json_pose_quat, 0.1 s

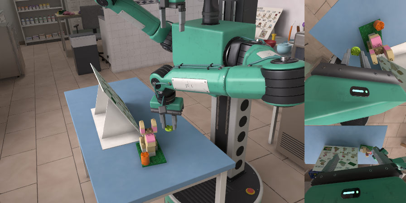R 259 -5 467, 0 -1 -100, 0 100 -1, 110. L 411 160 142, -15 -10 -98, 60 -80 0, 30. Base. Camera 899 839 645, -47 -77 -43, -83 55 -6
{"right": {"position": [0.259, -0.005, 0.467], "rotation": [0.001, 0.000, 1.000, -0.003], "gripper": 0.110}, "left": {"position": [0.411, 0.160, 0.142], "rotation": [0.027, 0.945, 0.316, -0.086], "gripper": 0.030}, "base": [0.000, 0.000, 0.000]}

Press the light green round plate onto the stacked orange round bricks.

{"right": {"position": [0.260, -0.005, 0.467], "rotation": [0.000, 0.000, 1.000, -0.002]}, "left": {"position": [0.465, 0.155, 0.137], "rotation": [0.035, 0.906, 0.413, -0.080], "gripper": 0.000}}
